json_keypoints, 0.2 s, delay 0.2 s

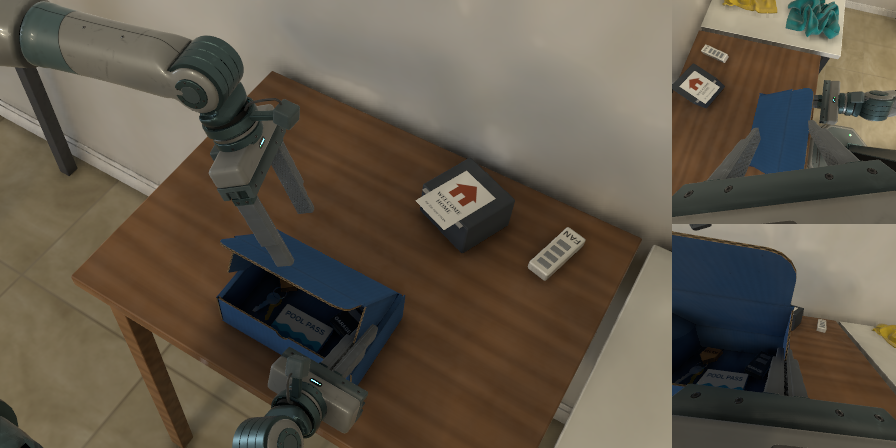R 577 -213 96, 94 -1 -34, -1 -100 0, 2. L 576 -92 272, 1 -42 -91, -95 -29 13, 89. Base. Camera 69 -477 1157, 50 31 -81, 52 -85 0
{"right": {"points": [463.6, -211.5, 136.4, 576.6, -201.4, 95.7, 576.4, -223.6, 95.7]}, "left": {"points": [575.3, -42.5, 380.8, 524.3, -108.4, 278.6, 627.9, -76.3, 264.7]}, "base": [0.0, 0.0, 0.000]}

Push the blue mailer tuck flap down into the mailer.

{"right": {"points": [464.1, -212.0, 135.6, 576.9, -202.5, 94.3, 576.7, -223.0, 94.3]}, "left": {"points": [633.4, -107.9, 355.2, 549.9, -149.1, 261.8, 655.0, -148.7, 231.6]}}
